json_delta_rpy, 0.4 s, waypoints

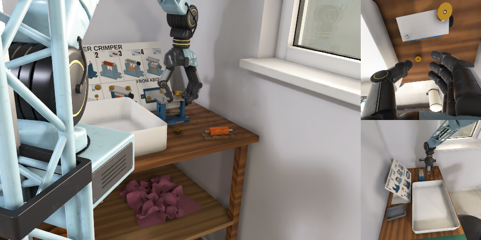R 780 17 133, -1 0 -100, 64 -77 -1, 42, tips 0 -33 176, 30 31 178, 0 32 178, -30 32 178. Camera -387 -409 522, 88 31 -36, 35 -94 4

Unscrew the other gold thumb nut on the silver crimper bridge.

{"arm": {"position": {"x": 60.3, "y": 22.5, "z": 23.4}, "rotation": {"roll": -0.5, "pitch": 0.0, "yaw": -40.9}, "grip": 0.28, "thumb": {"thumb_x": 0.0, "thumb_y": 0.2, "thumb_z": -0.8}, "index": {"index_x": 0.0, "index_y": -0.3, "index_z": -0.1}, "middle": {"middle_x": 0.0, "middle_y": 0.2, "middle_z": 0.0}, "ring": {"ring_x": 0.0, "ring_y": -0.4, "ring_z": -0.1}}}
